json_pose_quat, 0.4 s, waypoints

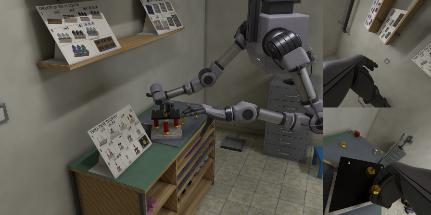R 512 -391 185, 1 0 -100, -64 -77 0, 24, tips 15 26 125, 22 66 125, 5 64 125, -12 43 56, -28 40 51. L 421 286 427, 76 4 -65, -65 20 -73, 96, tips 15 12 123, 26 -105 124, 5 -106 125, -16 -106 122, -40 -102 103. Base. Camera 565 1411 975, -1 -92 -38, -100 3 -4
{"right": {"position": [0.512, -0.391, 0.185], "rotation": [0.000, -0.941, 0.338, -0.003], "gripper": 0.024, "thumb": [0.015, 0.026, 0.125], "index": [0.022, 0.066, 0.125], "middle": [0.005, 0.064, 0.125], "ring": [-0.012, 0.043, 0.056], "little": [-0.028, 0.040, 0.051]}, "left": {"position": [0.421, 0.286, 0.427], "rotation": [0.334, -0.580, 0.700, -0.248], "gripper": 0.096, "thumb": [0.015, 0.012, 0.123], "index": [0.026, -0.105, 0.124], "middle": [0.005, -0.106, 0.125], "ring": [-0.016, -0.106, 0.122], "little": [-0.040, -0.102, 0.103]}, "base": [0.000, 0.000, 0.000]}

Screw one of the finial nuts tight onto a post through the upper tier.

{"right": {"position": [0.516, -0.393, 0.180], "rotation": [0.003, -0.981, 0.193, -0.006], "gripper": 0.025, "thumb": [0.015, 0.027, 0.124], "middle": [0.005, 0.065, 0.125], "ring": [-0.012, 0.042, 0.056], "little": [-0.028, 0.041, 0.051]}, "left": {"position": [0.420, 0.285, 0.427]}}
